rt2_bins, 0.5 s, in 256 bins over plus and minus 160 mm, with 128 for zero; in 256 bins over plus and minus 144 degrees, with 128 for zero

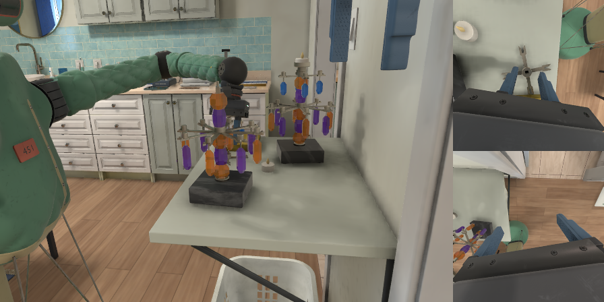R 731 -447 326, 0 0 -100, 0 -100 0, 110. L 632 151 57, -16 -30 -94, -89 46 0, 42. Base. Camera 552 -799 345, 8 94 -32, 99 -9 -4

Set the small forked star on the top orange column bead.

0 128 128 128 128 128 128 0 128 127 102 128 128 128 158 128 128 128
